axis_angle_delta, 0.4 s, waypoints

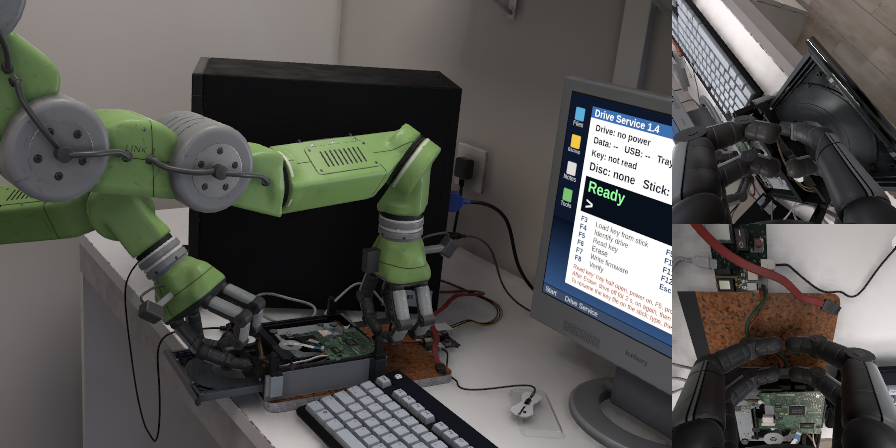R 642 -133 786, 3 0 -100, -4 -100 0, 2, tips 18 -9 130, 18 9 130, -18 12 132, -18 -13 132. L 417 -126 788, 48 -47 -74, -40 63 -66, 0, tips 0 0 147, 18 -11 108, -18 -11 108, -18 11 108. Camera -30 -1055 1304, 50 81 -30, 86 -50 7

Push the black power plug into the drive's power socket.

right position: -0.3 0.0 0.1; rotation: -0.01 0.42 -0.91 1.7; gripper: 0.3; thumb: 0.0 0.0 0.0; index: 0.0 0.0 0.0; middle: 0.0 -1.9 -1.4; ring: 0.0 2.0 -1.3
left position: 0.0 0.0 0.0; thumb: 0.0 0.0 0.1; index: 0.0 0.0 0.0; middle: 0.0 0.0 0.1; ring: 0.0 0.0 0.0
